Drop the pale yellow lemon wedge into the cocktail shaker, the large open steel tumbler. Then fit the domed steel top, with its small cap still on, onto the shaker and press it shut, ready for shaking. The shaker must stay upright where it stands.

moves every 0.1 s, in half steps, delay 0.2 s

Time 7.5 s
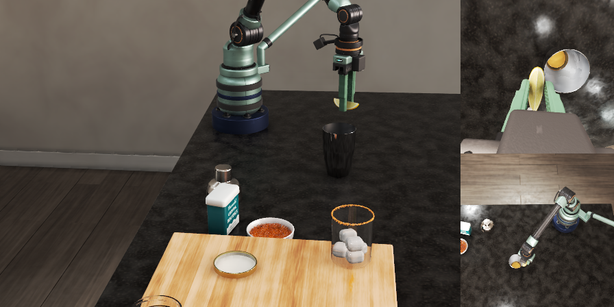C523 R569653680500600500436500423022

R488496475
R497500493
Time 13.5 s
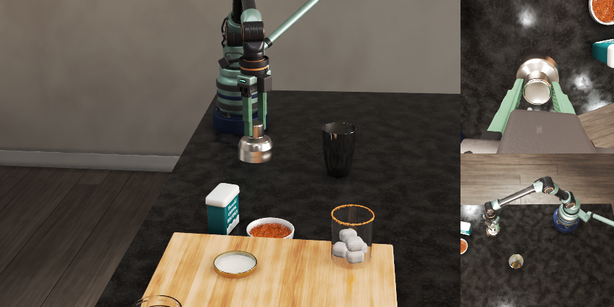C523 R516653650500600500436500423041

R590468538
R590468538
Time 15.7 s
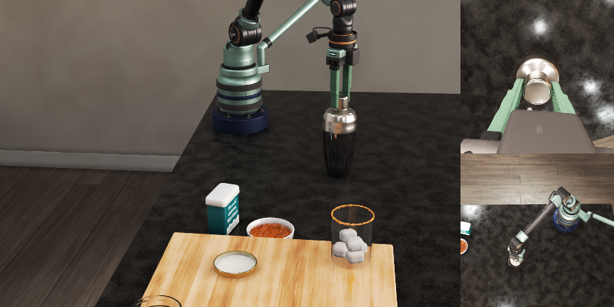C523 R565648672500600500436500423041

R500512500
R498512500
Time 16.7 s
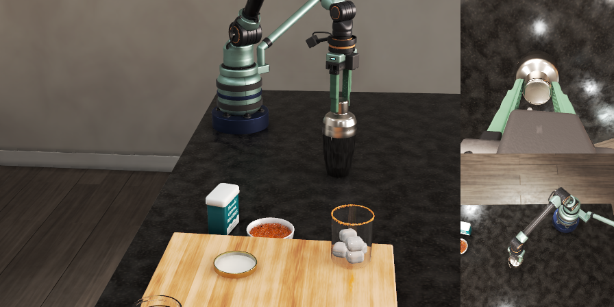C523 R565651671500600499436500423041

hold
hold
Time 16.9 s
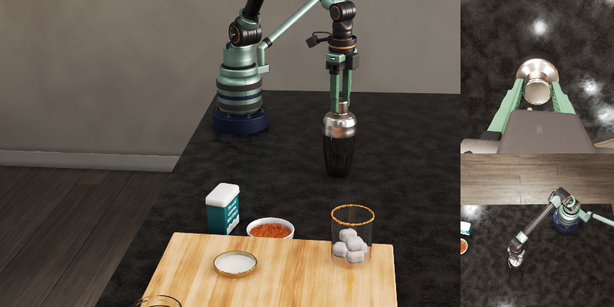C523 R565651671500600499436500423041

hold
hold
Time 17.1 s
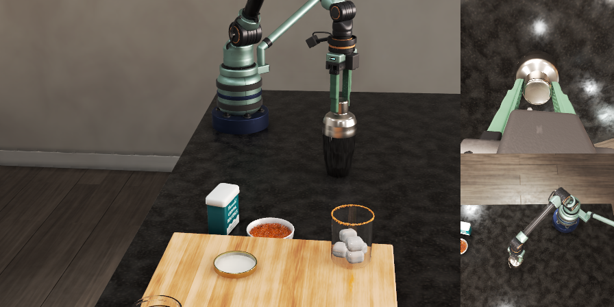C523 R565651671500600499436500423041

hold
hold
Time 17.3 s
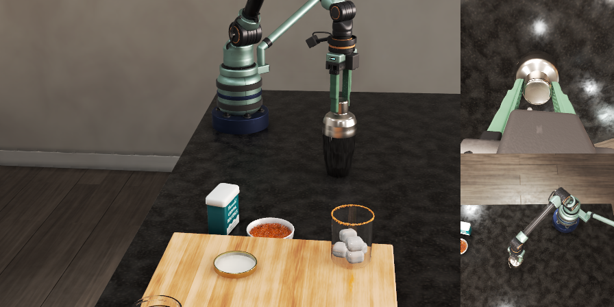C523 R565651671500600499436500423041

R500500500502500500500
R500498500502500500512
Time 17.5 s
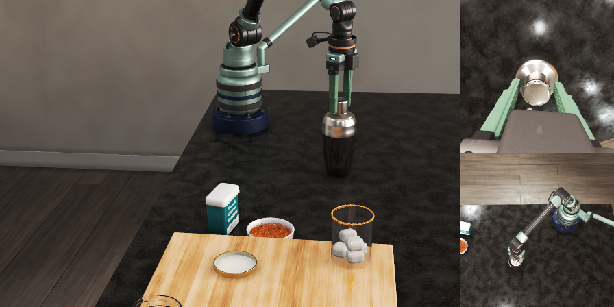C523 R565651671500600499436500423052

R500478500500500500500
R500452502
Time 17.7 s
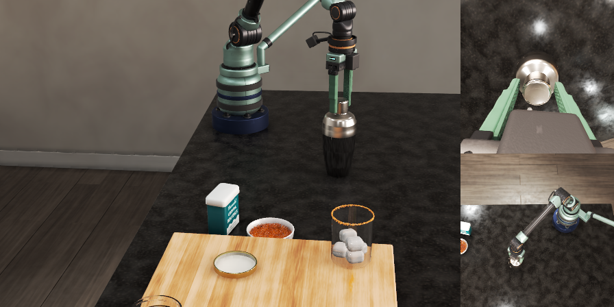C523 R565651671500600500436500423064

R500432500
R500422500
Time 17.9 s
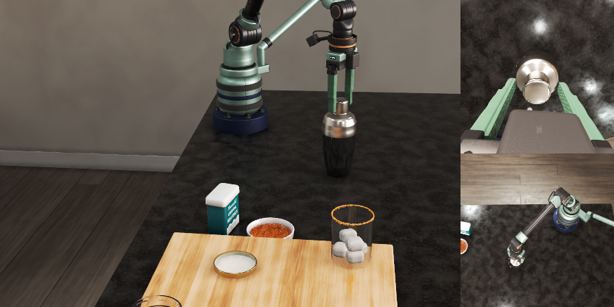C523 R565647671500600500436500423064

R500428500
R500442500
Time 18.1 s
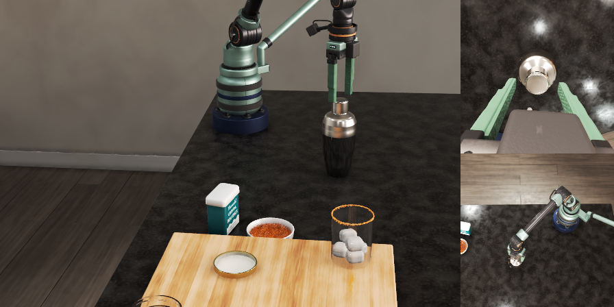C523 R565637672500600500436500423064

R500464500
R500488500
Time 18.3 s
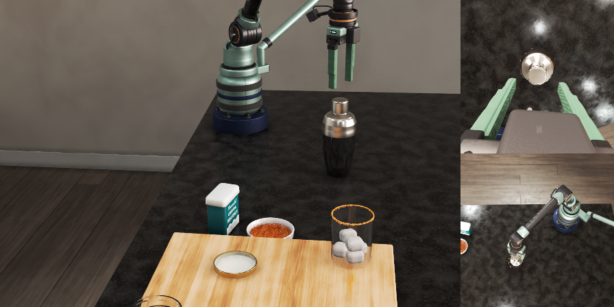C523 R565631672500600500436500423064

R500498500
hold
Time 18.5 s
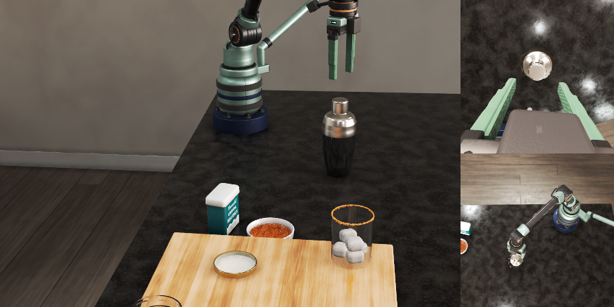C523 R565628672500600500436500423064

hold
hold
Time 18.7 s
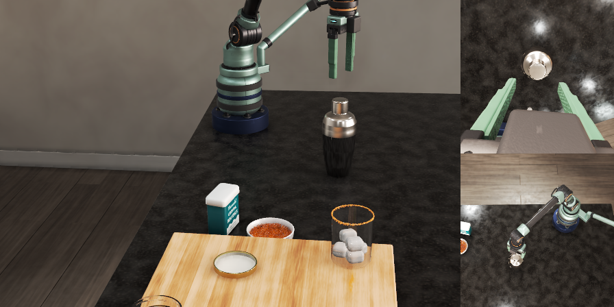C523 R565628672500600500436500423064

hold
hold
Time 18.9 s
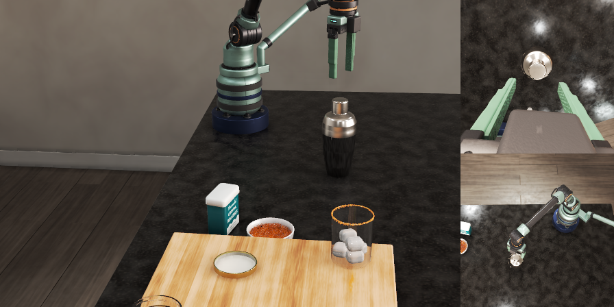C523 R565628672500600500436500423064

hold
hold
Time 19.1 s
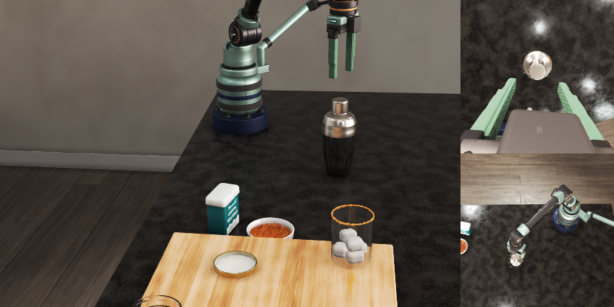C523 R565628672500600500436500423064

hold
hold
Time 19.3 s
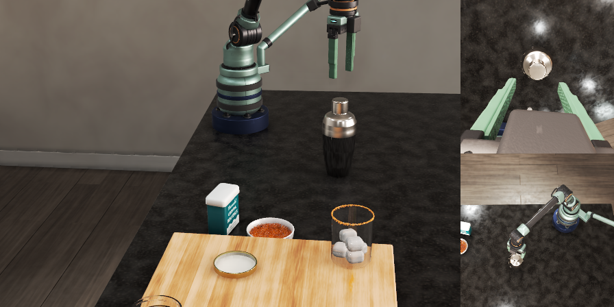C523 R565628672500600500436500423064

done
